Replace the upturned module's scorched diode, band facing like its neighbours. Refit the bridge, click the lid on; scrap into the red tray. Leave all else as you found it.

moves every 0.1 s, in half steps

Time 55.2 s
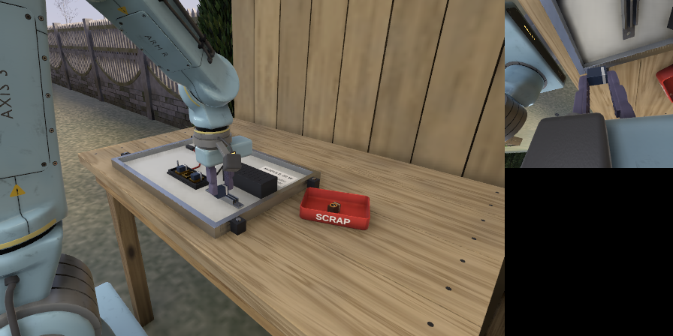C524 R484570377501600500577500563025e450473318

R437502618502494501500
R436502620500492500500
R436502620500492500500
R437502616502494501500
R438504614502494501500
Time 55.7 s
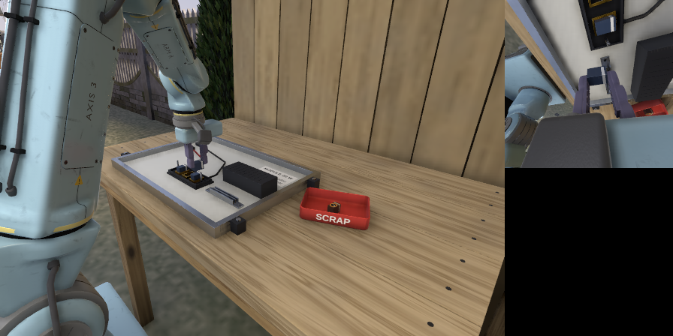C524 R465570412500600500573500569025e462479339

R446516600500494500500
R457528579500494500500
R475530548
R491526518
R499514502
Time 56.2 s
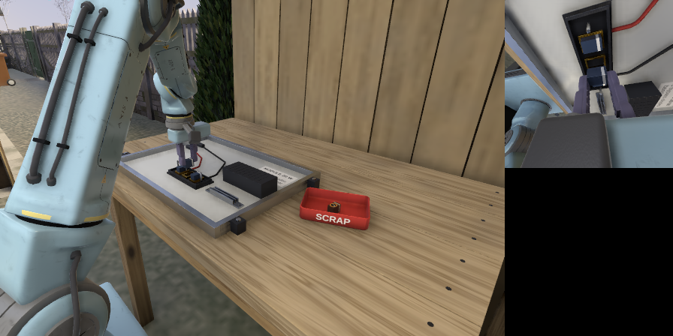C524 R456577427500600500570500571025e465487356

hold
hold
hold
hold
R500510500
R500520500
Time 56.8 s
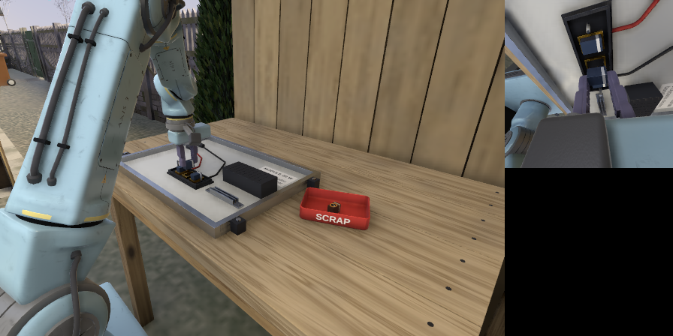C524 R457578427500600500570500571025e465487356

R501524498
R501524498
R500520500
R500514500
hold
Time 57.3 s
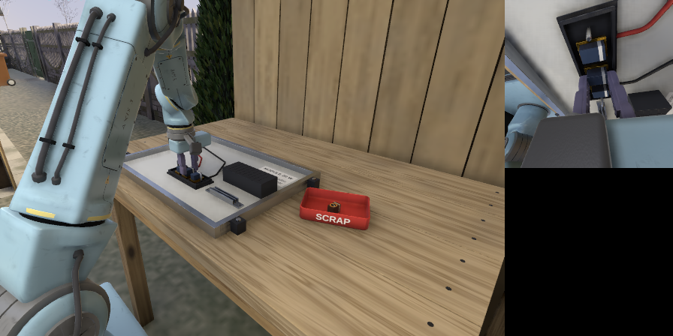C524 R457583427500600500570500571025e466489359

hold
hold
R501502498500500500510
hold
hold
hold
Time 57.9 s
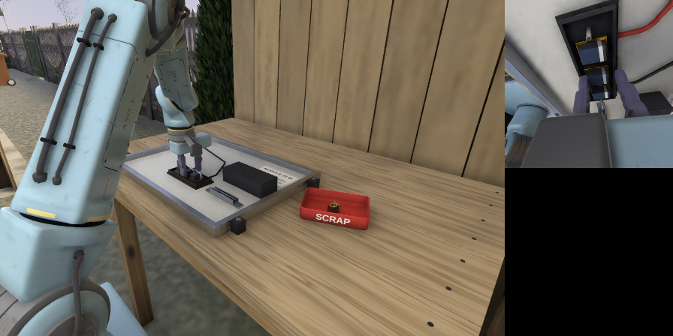C524 R457584426500600500570500571035e466489358

R498492499
R496476498
R503460490500500500495
R515448481
R534454466
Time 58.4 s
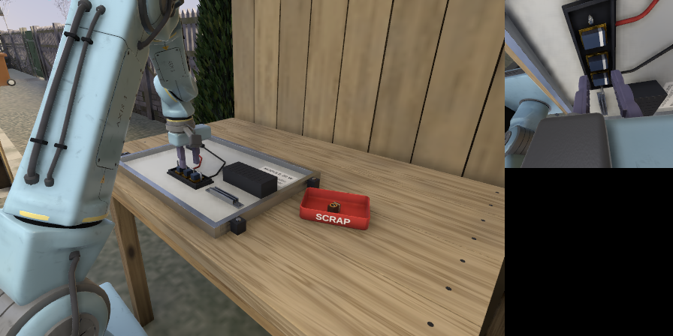C524 R458576424500600500570500571030e465485353

R555476445
R571494429
R578498423
R576502422
R570510430
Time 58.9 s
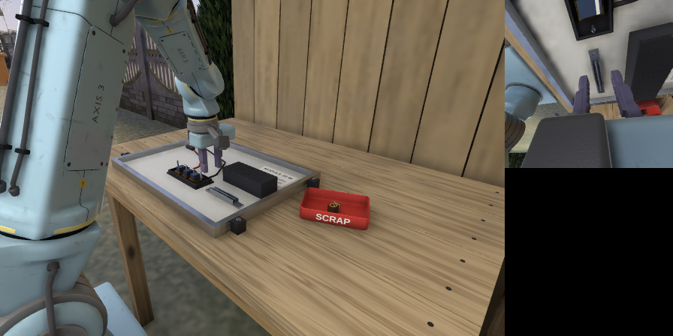C524 R476573406500600500570500571030e465479337

R551518450
R531522471
R514518487
hold
hold
